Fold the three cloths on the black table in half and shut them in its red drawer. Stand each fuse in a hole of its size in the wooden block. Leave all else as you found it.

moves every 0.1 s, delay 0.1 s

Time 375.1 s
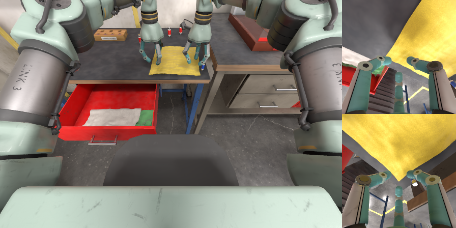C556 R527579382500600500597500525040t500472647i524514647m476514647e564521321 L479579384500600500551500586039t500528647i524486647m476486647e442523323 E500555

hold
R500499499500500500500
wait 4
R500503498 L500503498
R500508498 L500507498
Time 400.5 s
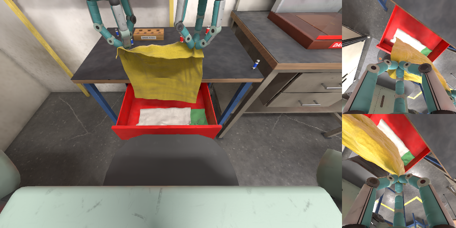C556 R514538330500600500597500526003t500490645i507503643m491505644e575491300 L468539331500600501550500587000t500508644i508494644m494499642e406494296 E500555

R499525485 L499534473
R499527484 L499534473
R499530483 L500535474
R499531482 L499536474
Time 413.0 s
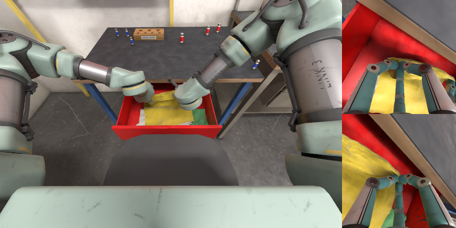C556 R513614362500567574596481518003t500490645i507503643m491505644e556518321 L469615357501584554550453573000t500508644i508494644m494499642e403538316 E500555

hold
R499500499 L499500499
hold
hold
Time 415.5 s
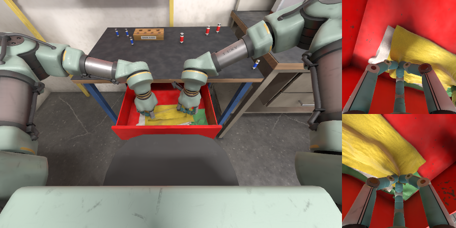C556 R518619336500600509597497526003t500490645i507503643m491505644e574521319 L473621332499600506550496587000t500508644i508494644m494499642e405541318 E500555

R500503491
R500501495497500500500
hold
R499500498
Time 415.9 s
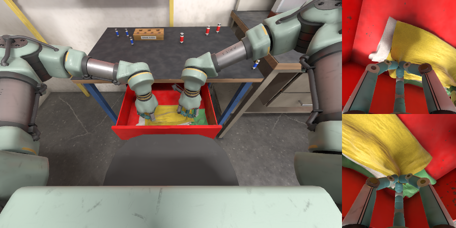C556 R518621333500600500597500526003t500490645i507503643m491505644e574523319 L473622329499600500550500587000t500508644i508494644m494499642e405542318 E500555

hold
hold
hold
hold
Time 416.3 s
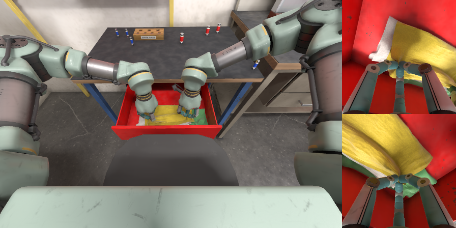C556 R518621333500600500597500526003t500490645i507503643m491505644e575523319 L473622329499600500550500587000t500508644i508494644m494499642e405542318 E500555

Rm512493493
Rt500504497i495498497m507496496 Lt500498499i495504497m504499499
Rt500494500i506504501m496502500 Lt500508502i505499501m493493503
Rt500487502i513508503m489506502 Lt500515503i512495503m486489504
Rt500486502i514509504m487507503 Lt500515502i513494503m485489504
Ri510506503m490506503 Lt500509501m490493502
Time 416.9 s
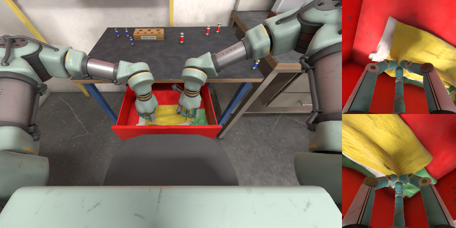C556 R518621333500600500597500526011t500485645i511506644m488507644e574523319 L473622329499600500550500587011t500515645i512493644m489494644e405542318 E500555

Rt500496500i504503501m496503501 Li504498501m496497501
Rm499501500
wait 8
R499494499 L499494498
R500487499 L499488498500500499500
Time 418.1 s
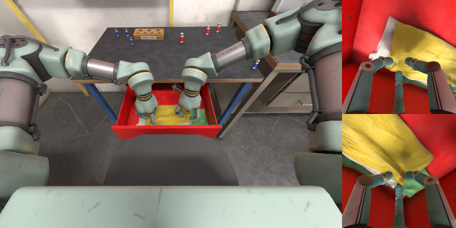C556 R518621333500600500597500526032t500476646i521512647m479512647e574523319 L473622329499600500550500587032t500524646i521488647m479488647e405542318 E500555

R500478499 L498479498
R500472498500502500500 L498472498
R500467498500509500500 L498468498
R501466498500516500500 L497466499
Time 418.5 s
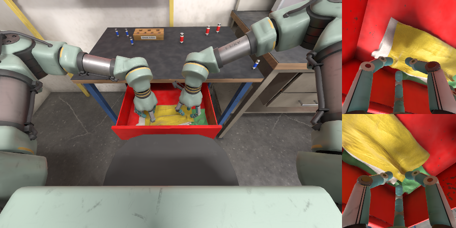C556 R518615333500600500597500526032t500476646i521512647m479512647e576519318 L473617329500600500550500587032t500524646i521488647m479488647e404539317 E500555

R501466499500522500500 L496466500
R501466499500525500500 L496466501
R502467499500526500500 L497466501
R502468499500526500500 L497467501
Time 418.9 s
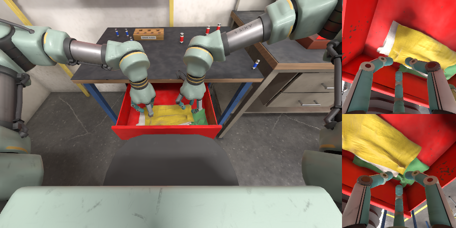C556 R519605333500600500600500506032t500476646i521512647m479512647e578513314 L472606329500600500550500587032t500524646i521488647m479488647e403532315 E500555

R502469499500526500500 L496469502
R502470499500526500500 L496470503
R502472500500526500500e506488491 L495472504
R502474499500526500500 L495473504
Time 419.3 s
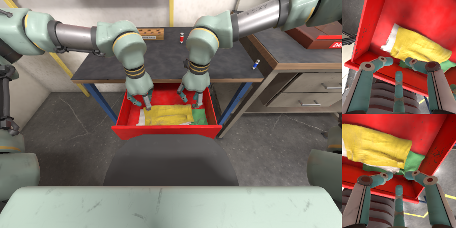C556 R520594333500600500597500477032t500476646i521512647m479512647e580508311 L471596330500600500550500587032t500524646i521488647m479488647e402526313 E500555

R502477500500526500500 L495475505
R502479499500526500500 L494478505
R503482500500525500500 L494481506
R503486500500523500500 L494484505
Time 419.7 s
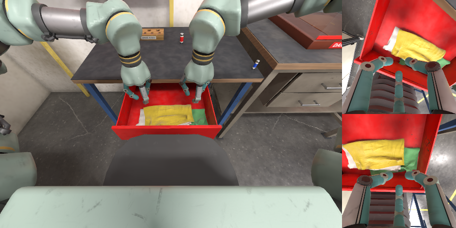C556 R521587333500600500587501450032t500476646i521512647m479512647e581503307 L470587332500600500550500587032t500524646i521488647m479488647e401521311 E500555

R502490500500518500500 L495488505
R501493499500514499500 L496491503
R500495499
hold
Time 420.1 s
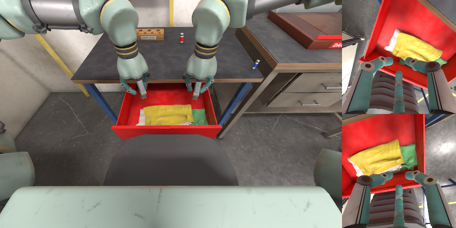C556 R522583334500600500575501433032t500476646i521512647m479512647e582501306 L469583334500600500550500587032t500524646i521488647m479488647e400519309 E500555

R499499499500502500500
hold
hold
R499500498
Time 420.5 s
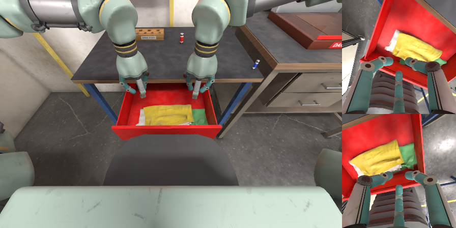C556 R522582334500600500571500429032t500476646i521512647m479512647e582500305 L468582335500600500550500587032t500524646i521488647m479488647e400518309 E500555

B496500500
L499500499 B484500500
B468500500
B453500501
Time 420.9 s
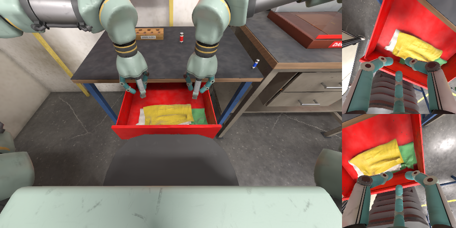C556 R523583332500600500570500429032t500476646i521512647m479512647e582500303 L468583334500600500550500587032t500524646i521488647m479488647e400518307 E500555

B444500501
B445500499
B453501498
B467500499
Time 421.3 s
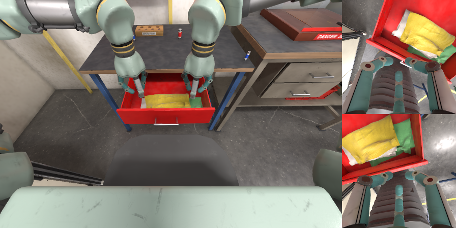C555 R522581330500600501570501428032t500476646i521512647m479512647e579500303 L467581331500600501551499586032t500524646i521488647m479488647e398519307 E500555

B483500499
hold
hold
hold
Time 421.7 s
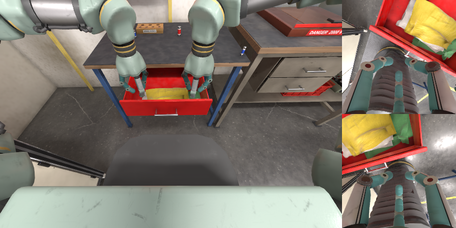C555 R523582337500600500570500429032t500476646i521512647m479512647e580501310 L468581338500600500550500587032t500524646i521488647m479488647e399519313 E500555

L499499496
hold
hold
hold
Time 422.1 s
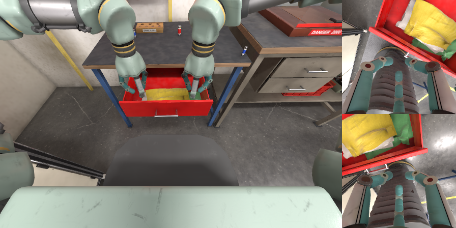C555 R519585332500600500570500429032t500476646i521512647m479512647e577504305 L465585334500600500550500587032t500524646i521488647m479488647e396522308 E500555

hold
hold
hold
R499501498i499499500m501499500
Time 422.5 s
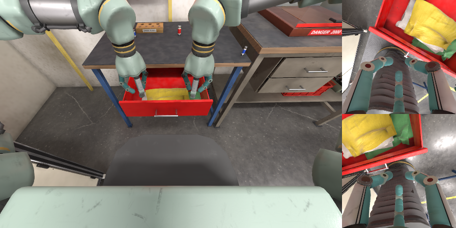C555 R519586333500600500570500429032t500476646i521512647m479512647e576504306 L465586334500600500550500587032t500524646i521488647m479488647e396523308 E500555

R497503498503499500500t500504500i496497500m504497500
R495506497506497499500
R491511495510495499500t500504500i496497500m504497500
R487515493514494499500t500504500i495497500m505498500
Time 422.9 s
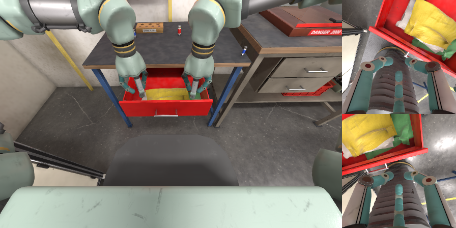C555 R519586333500600502571502430026t500478646i518510647m482510647e576504306 L465586334500600500550500587032t500524646i521488647m479488647e396523308 E500555

R484519491517492499500t500504500i495498500m505498500
R481522490519491498500t500504500i495498500m505498500
R480524490519491498500t500504501i495497500m505497500
R478526491519491498500t500504501i495497500m505497500
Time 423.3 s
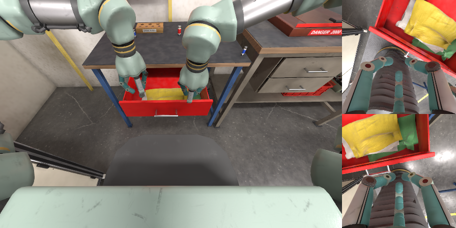C555 R515591331501598519576512437016t500483646i513508647m487508647e572503307 L465585334500600500550500587032t500524646i521488647m479488647e396523308 E500555

R476528492518491498500t500505500i495497500m505497500 L499501499
R474529492518492497500t500506500i495497500m505497500
R474530493518492497500t500506500i495497500m505497500
R476530494517493497500t500505500
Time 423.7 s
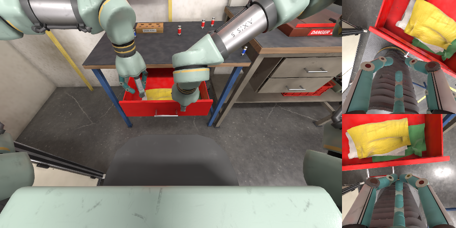C555 R508600329501592539583521448004t500489647i508504647m492505647e559504310 L465586334500600500550500587032t500524646i521488647m479488647e396523309 E500555

R480528498515494498500t500503499i497499498m503498498e463518512
R484526502512496499500t500505497i492496496m507496496e472520511
R490522506509497500500t500505497e484518509
R494518508506499500500t500505498
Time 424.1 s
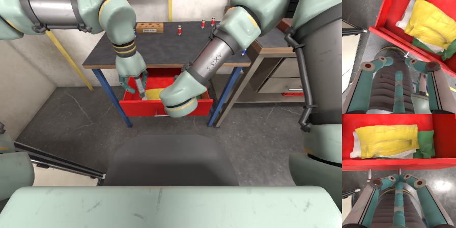C555 R501609329501584554586527457000t500492647i506504648m494504647e543509314 L465586334500600500550500587032t500524646i521488647m479488647e396523309 E500555

hold
R498506503502500500500
hold
hold
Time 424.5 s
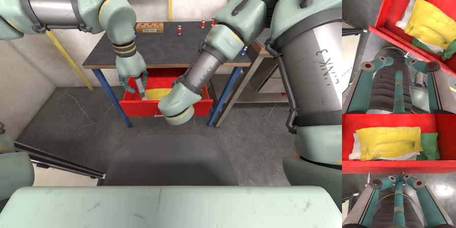C555 R500613331500581558587529460000t500492647i506503648m494504647e538513316 L465586334500600500550500587032t500524646i521488647m479488647e396523309 E500555

hold
hold
Ri494496496
hold
R499501501
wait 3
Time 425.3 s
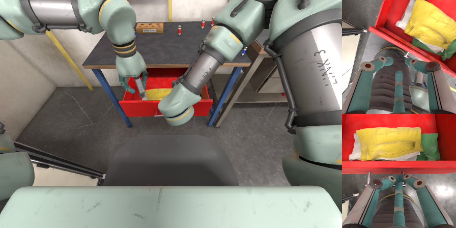C555 R500613331500581559587529460000t500492647i506503648m494503647e538513316 L465586334500600500550500587032t500524646i521488647m479488647e396523309 E500555

Rt500504498m506496497
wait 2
R499500503
R499500506501500500500
R499499512
R498500516502500500500
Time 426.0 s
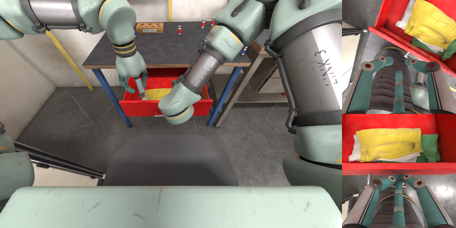C555 R500613333500581559587530460000t500492647i506503648m494503648e539513316 L465586334500600500550500587032t500524646i521488647m479488647e396523309 E500555

R498500521503500500500i494496496m505496496
R499500525504500500500t500506497i490494494m509494494
R499500530504501500500t500514492i481488486m519488486
R499500530504501500500t500521487i473483477m528484477
